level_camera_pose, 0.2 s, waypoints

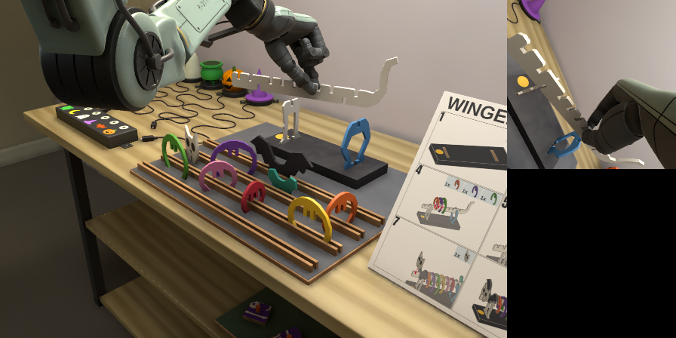R 109 264 900, 51 85 -13, 50 -17 85, 0, tips 20 46 148, 22 65 150, 8 54 76, -14 52 67. Base. Camera 464, 0 44 90, 100 1 0
R527566475551585487550483585000t500500500i500500500m500500500r500500500 B500500500

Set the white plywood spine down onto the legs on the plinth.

R532567479548585479563484576000t503514495i502484494
